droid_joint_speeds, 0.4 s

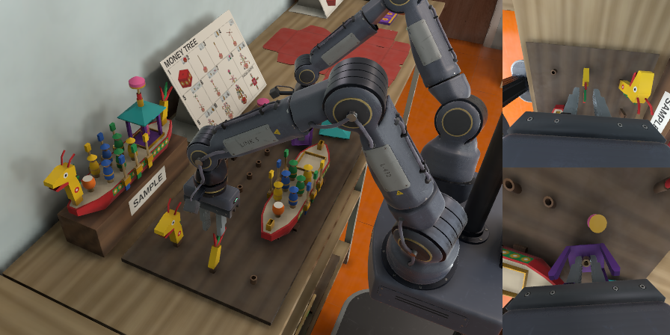R joints 7 40 5 99 -34 45 -5, 485 -229 831, 0 0 -100, 45 -89 0, 15. L joints -12 30 -27 92 -8 56 82, 487 301 929, 0 0 -100, 100 0 0, 25. Torso joints 488. Base. Camera 81 943 1746, 33 -68 -65, -90 -44 0

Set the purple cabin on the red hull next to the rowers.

[-0.51, -0.31, -0.06, 0.30, 0.16, 0.14, 0.92, 0.90, 0.00, 0.00, 0.00, 0.00, 0.00, 0.00, 0.00, 0.77, -0.001, 0.000, 0.000, 0.000]
